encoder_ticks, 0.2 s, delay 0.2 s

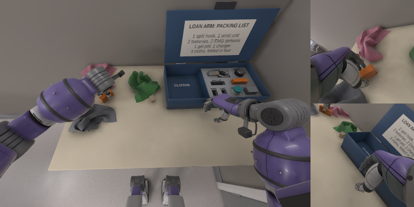R joints 11 22 15 138 40 -87 -14, 359 -236 843, 1 0 -100, 90 43 1, 38, tips 15 20 125, 24 74 125, 6 73 126, -10 40 66. L joints 58 42 -51 109 14 -101 96, 490 250 795, 0 0 -100, -62 -79 1, 36, tips 15 -22 124, 24 -72 125, 6 -72 125, -10 -40 66. Torso joints 420. Base. Head 0 60. Camera 157 0 1284, 50 0 -87, 0 -100 0
2175,2298,2216,3622,2503,1053,1887,38,15,20,125,24,74,125,6,73,126,-10,40,66,2712,2526,1468,3286,2203,894,3143,36,15,-22,124,24,-72,125,6,-72,125,-10,-40,66,420,0,0,2048,2047,2732

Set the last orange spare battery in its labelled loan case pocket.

2175,2298,2216,3622,2503,1053,1887,38,15,20,125,24,74,125,6,73,126,-10,41,65,2712,2526,1468,3287,2203,894,3143,21,15,-30,124,24,-65,125,6,-65,125,-10,-40,65,420,0,0,2048,2047,2732
